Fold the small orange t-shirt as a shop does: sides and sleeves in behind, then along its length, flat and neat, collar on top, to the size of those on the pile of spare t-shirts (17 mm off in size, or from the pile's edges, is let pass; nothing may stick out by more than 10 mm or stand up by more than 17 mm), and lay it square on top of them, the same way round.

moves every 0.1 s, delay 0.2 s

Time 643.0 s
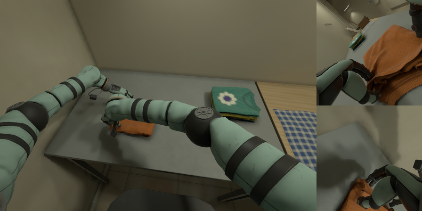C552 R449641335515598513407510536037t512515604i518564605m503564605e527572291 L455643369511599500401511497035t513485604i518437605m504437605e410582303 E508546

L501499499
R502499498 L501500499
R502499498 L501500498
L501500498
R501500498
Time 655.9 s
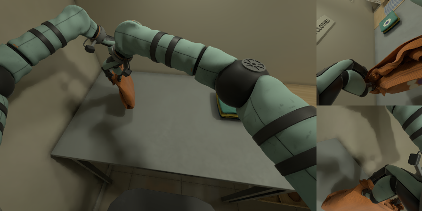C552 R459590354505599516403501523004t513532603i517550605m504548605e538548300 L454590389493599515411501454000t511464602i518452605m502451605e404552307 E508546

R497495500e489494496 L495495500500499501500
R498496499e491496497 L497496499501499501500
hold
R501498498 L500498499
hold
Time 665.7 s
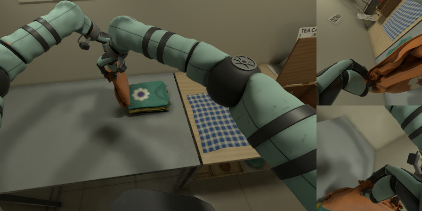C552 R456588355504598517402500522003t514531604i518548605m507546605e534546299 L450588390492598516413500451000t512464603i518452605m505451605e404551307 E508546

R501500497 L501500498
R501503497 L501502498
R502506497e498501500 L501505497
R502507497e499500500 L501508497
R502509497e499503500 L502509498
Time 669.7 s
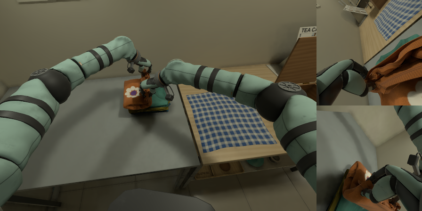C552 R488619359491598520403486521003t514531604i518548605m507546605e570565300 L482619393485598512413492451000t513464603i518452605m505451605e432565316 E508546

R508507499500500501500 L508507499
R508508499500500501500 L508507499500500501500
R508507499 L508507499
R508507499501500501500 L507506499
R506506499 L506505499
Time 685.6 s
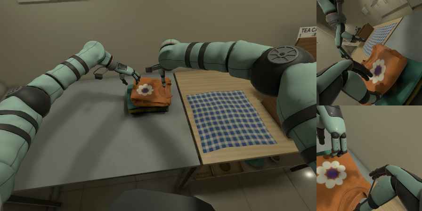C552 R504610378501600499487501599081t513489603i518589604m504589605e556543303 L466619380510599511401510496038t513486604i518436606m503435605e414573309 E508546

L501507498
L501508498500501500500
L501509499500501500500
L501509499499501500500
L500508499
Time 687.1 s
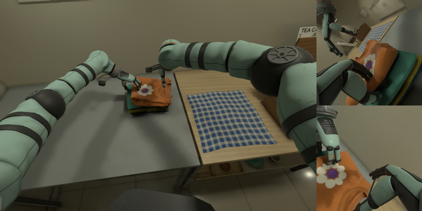C552 R504610378501600499487501599081t513489603i518589604m504589605e556543303 L466630381511599507401511499038t513486604i518436606m503435605e422577310 E508546

L501500498500500502500
L502501498499500503500
L502500498499500504500
L501500498499500503500
L501500498499500503500i500500499
L501500498499500503500
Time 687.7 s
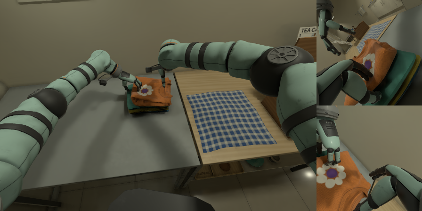C552 R504610378501600499487501599081t513489603i518589604m504589605e556543303 L466631381506600505400506499038t513486604i518436606m503436605e423576311 E508546

L501499498m501501500
hold
hold
L500500498
Li501500501
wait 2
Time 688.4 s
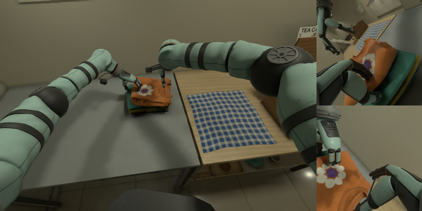C552 R504610378501600499487501599081t513489603i518589604m504589605e556543303 L466631381504600504400504498037t513486604i518436605m504436605e424575312 E508546

L501500498t500499500
L503500498t500490499i499506499m500503500
L503500498500501500500t500498500i500503500m499502500
L503500497t500496500i500504500m499504500
L503500497500500500500t500492498i500506499
L503500498t500499500i500501500m500501500
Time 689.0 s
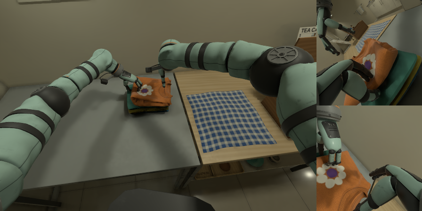C552 R504610378501600499487501599081t513489603i518589604m504589605e556543303 L467631381505600504400505499029t513482604i518440605m503440605e425575312 E508546

L503499498499500500500t500497500i500504500m500504500
L504499498t500499501m500504501
L504500498500500500500
L504499498t500497501i500503501m500504501
L504499498t500496500i500503500m500504500
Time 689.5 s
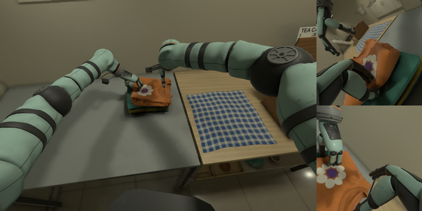C552 R504610378501600499487501599081t513489603i518589604m504589605e556543303 L469631381505600503400505499019t513477604i518446605m503446605e427575312 E508546

L504499498500500499500t500496500i500503500m500505500
L504499498t500495500i500504500m500505500
Lt500495500
L503499497t500495500i500503501m500505500
Lt500494499i500503500m500505500
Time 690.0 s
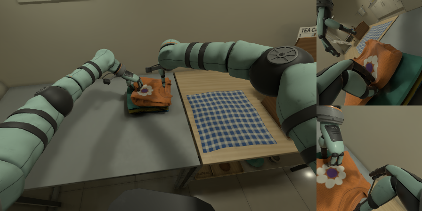C552 R504610378501600499487501599081t513489603i518589604m504589605e556543303 L470631381506600503400507499008t513473605i517452605m503452605e427576312 E508546

L501499498t500493499i500504500m500505500
Lt500493499i500505500m500505500
Lt500497500m500506500
Lt500498499i500506499m500506499
Li500507498
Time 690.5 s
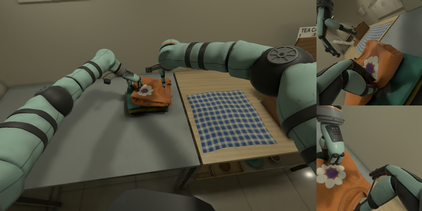C552 R504610378501600499487501599081t513489603i518589604m504589605e556543303 L471631381506600503400507499002t512471606i518455606m503457606e427576312 E508546

Lt502480493i499510496m501506496
Lt504466485i498518491m502510493
Lt506457476i497523486m502514491
hold
Lm502513492
hold
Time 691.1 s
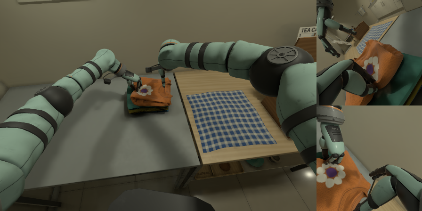C552 R504610378501600499487501599081t513489603i518589604m504589605e556543303 L471631381506600503400506499000t512471605i518459605m503460605e427576312 E508546

Lt506459476
hold
L500498497
L500497497
L500497497
L500496497
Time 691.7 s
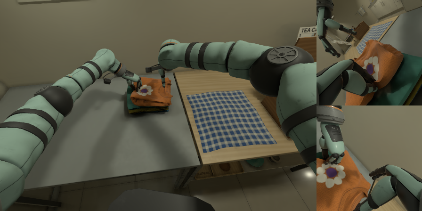C552 R504610378501600499487501599081t513489603i518589604m504589605e556543303 L470630381506600503400506499000t513471605i518458605m504460605e427576312 E508546

L500496497500499499500
L500497496501498499500
L499498495501498500500
L499498496500498500500
L499498496500497500500
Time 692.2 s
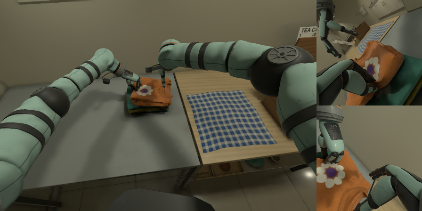C552 R504610378501600499487501599081t513489603i518589604m504589605e556543303 L470630380507600504400507497000t513470605i518458605m504460605e423576311 E508546

L499498495500497500500
L498498495500497500500
L498498495500497500500
L498498495500497500500i497525485
L499498494500497500500
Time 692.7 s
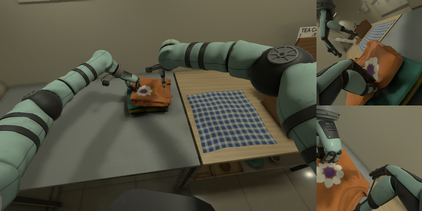C552 R504610378501600499487501599081t513489603i518589604m504589605e556543303 L469630378507600504401507492000t513470605i518458605m504460605e418577309 E508546

L498498494500498500500
L498498494500498500500
L498498494500497500500
L497498494500497500500
L497498494500497500500
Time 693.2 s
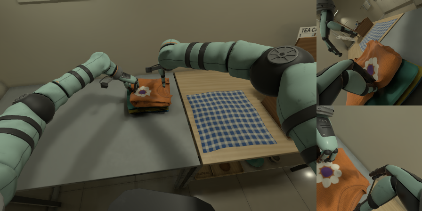C552 R504610378501600499487501599081t513489603i518589604m504589605e556543303 L468629376506600505401507487000t512470605i518458605m504460605e413578306 E508546

L498498494
L499498495500499500500
L499498496500499500500
L500498497500499500500
L500499498
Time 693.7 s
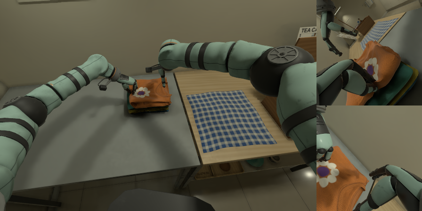C552 R504610378501600499487501599081t513489603i518589604m504589605e556543303 L466629374506600505402507483000t512470605i518458605m504460605e409578304 E508546

hold
hold
L500498498
L499498498
L498498499
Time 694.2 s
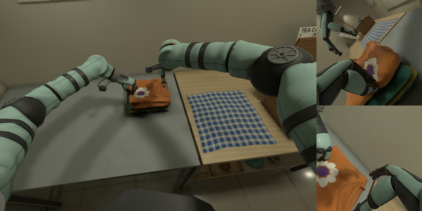C552 R504610378501600499487501599081t513489603i518589604m504589605e556543303 L466629373506600505402507482000t512470605i518458605m504460605e409578304 E508546

L497498499
L497498499
L496498499500501500500
L495498498
L496499498
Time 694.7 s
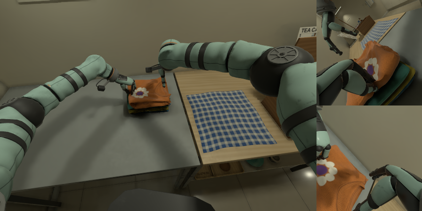C552 R504610378501600499487501599081t513489603i518589604m504589605e556543303 L464629374506600505402507483000t512470605i518458605m504460605e408578304 E508546

L496499498
L496499498
L497498499
L498498499500501500500
hold
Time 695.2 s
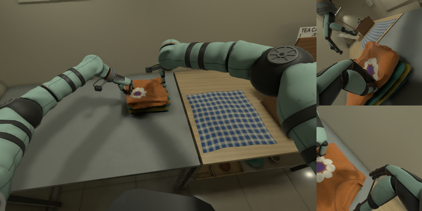C552 R504610378501600499487501599081t513489603i518589604m504589605e556543303 L461629373506600505402507483000t512470605i518458605m504460605e407578303 E508546

L500498498
hold
L500498499
hold
hold
L499499498i497524486
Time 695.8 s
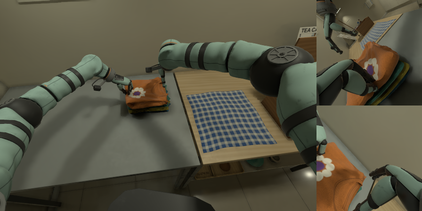C552 R504610378501600499487501599081t513489603i518589604m504589605e556543303 L461629373507600505402507484000t512470605i518458605m504460605e407578303 E508546

L496499497500500501500t504466483i498518490m500509494
L495498497499500502500t502486494i499503497m500498498
L495498498t500495499i500498500m499496500
L496498498500500502500t500502499i500491500m498491500
L497498498t500500499i500495500m498495500
L497498498500500501500t500506499i500490499m499490499
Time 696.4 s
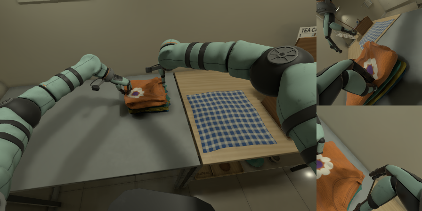C552 R504610378501600499487501599081t513489603i518589604m504589605e556543303 L458630373505600504401505484001t512469605i518455606m504455605e406577303 E508546

L498498498500500501500t500502500i500497500m500497500
L499498498500500502500t500507500i500494500m501494500
L499498499t500504500i500498500m501498500
L500497499500499501500t500508500i500493500m500493500
L501496498500499501500t500503500i500498500m500498500
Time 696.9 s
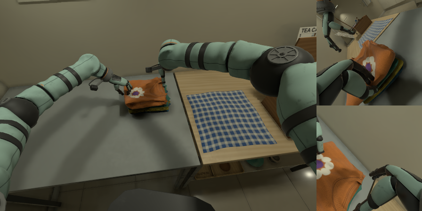C552 R504610378501600499487501599081t513489603i518589604m504589605e556543303 L457629373502600504401503484015t512474604i518446605m503446605e406577303 E508546

L500494498t500505500i500495500m500495500
L500491499501499501500i500498500m500498500
L501488499t500504500i500497500m500497500
L501487499501499501500
L501487499501498501500
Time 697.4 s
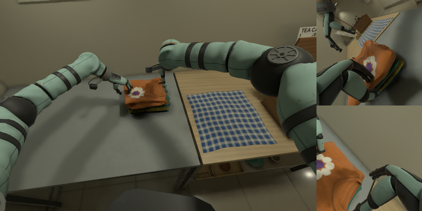C552 R504610378501600499487501599081t513489603i518589604m504589605e556543303 L456627373500600504402501483027t512481604i518440605m504440605e404575303 E508546

L501488500501498501500t501500500
L502489501501497501500
L505490501501496501500
L507490502502496500500t500495500i500503500m500502500
L509490504502496500500t500499500i500502500
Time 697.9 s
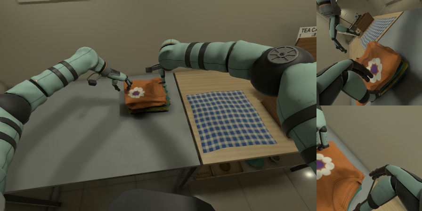C552 R504610378501600499487501599081t513489603i518589604m504589605e556543303 L457621374498600506402500478030t513482604i518439605m504439605e403572303 E508546

L511490505502496501500t500495499i500504499
L513490506502496501500t501488497i500508498m500505499
L515491507502496500500t500498500i500501500m500501500e510493508
L516490509502495500500t500494499i500504499m500503499e512493509
L517490509502495501500t499506502i500497501m500499500
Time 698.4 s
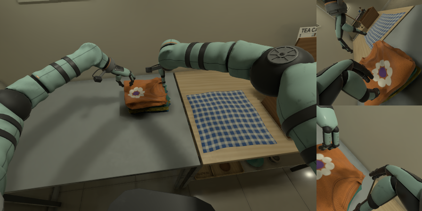C552 R504610378501600499487501599081t513489603i518589604m504589605e556543303 L462617377497600509404500471017t513474603i518445604m504443605e406569306 E508546

L519491509502496501500i500497501
L520490510502496500500t500501500i500499500m500500501
L519491510502496500500t500502501i500499501
L512494506t500501500
L505497501501499501500
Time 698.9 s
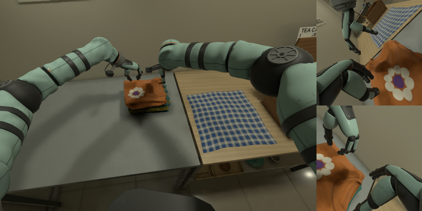C552 R504610378501600499487501599081t513489603i518589604m504589605e556543303 L472613383495599512407500463020t513477604i518444605m504443605e413567310 E508546

L501498498
hold
Rt500502501i500499501m500498500 Li500501500
R501499496t500504501i500496501 L503498500
R500499494t500502501 L506499502i500502500
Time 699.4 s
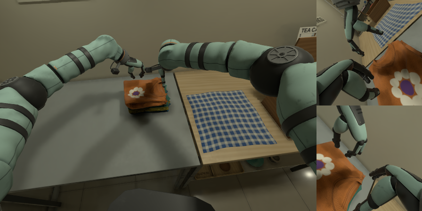C552 R504610378501600499487501599081t513489603i518589604m504589605e556543303 L474612384494599513408499461022t513478604i518443606m504443605e414566311 E508546

R499500491500499501500t500504501i500497501 L509500503499500499500t500499501i500501500m500501500
R498501489t500513503i500497501m500496501 L511500504t500498501i500501500m500502500
R496502487500499500500t500502500i500503499m500498500 L512500505t500495499i500504499m500502499
R496503486t500505500i500498499m500493500 L513502506500501500500t500498500i500502500m500502500
R496504485500499500500t500505499i500494499m500489500 L513504505499501499500
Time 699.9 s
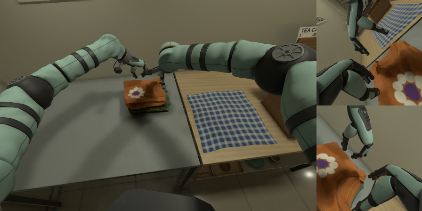C552 R502611374500600500486500599074t513498606i518582606m504586606e558542303 L477613387495599511408500461020t513477605i518445606m504445605e420567313 E508546

R497505487500498501500t500508499m500489500 L513504505t500499500m500502500
R497506488t500508499m500488500 L512504505499500500500t500495499i500503499
R497507489500499500500t500509500i500495499m500488500 L510505504t500499500i500502500m500501500
R497507491500498500500t500511500i500491500m500488500 L508505503500501500500t500496499i500504499m500501500
R497508492t500511500i500490500m500488500e497503500 L506505502500501499500t500501500i500501500m500501500
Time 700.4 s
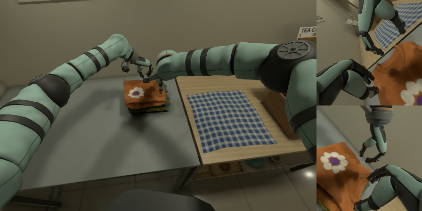C552 R500614368500600500483500599054t513507605i518575606m504572606e559541303 L484616391496600509407500462013t513473604i518448605m504447605e431568315 E508546

R497509493500499500500t500510500i500489500m500494500 L505506501i500499500
R497509494500499500500t500509500i500488500m500494500 L504507501499500500500i500499500
R498510495501499500500t500503500i500494500m500495500 L504509501t500497499i500502499
R499512495500499500500t500504500i500493500m500494500 L504511500500500500500t500499500i500501500m500501500
R499513495500498500500t500503499i500495499m500497499 L503511499t500496499i500503499
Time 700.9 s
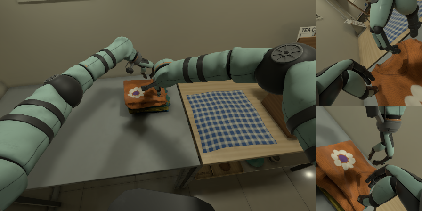C552 R498620365500600500481500598026t513521605i518560606m504559606e558543303 L487621393498600507407500463012t513473604i518449605m504448605e439569316 E508546

R499512496t500510497i500491497m500497498 L502510499t501490497i500506498m500504499
R499511497t500502500i500497500m500497500 L501509498500500500500t502483494i499511496m500506498
R500509498500499500500t500502500i500498500 L501507497t500503501i500497501m500500501
R500506499t500500501i500500501m500498501 L501504497t499508503m500498501
R500503498t501513496i500492497m500496498 L500502497
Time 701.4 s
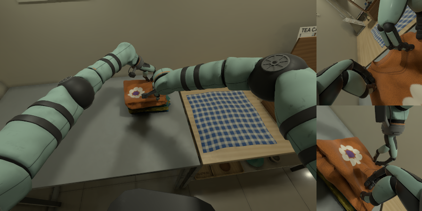C552 R497627363500600500479500598013t513527604i517552605m504553605e557548303 L488628393498600507407501463000t513463601i517455603m504452604e445571315 E508546

R500501498t503526489i499483493m500491496 Lm500498500
Rt503528486i499481492m500490495
Rt502519491i499488495m500494498
Rt502515493i500489496 Lt500502500
Rt501511496i500492497m500498500 Li500499501
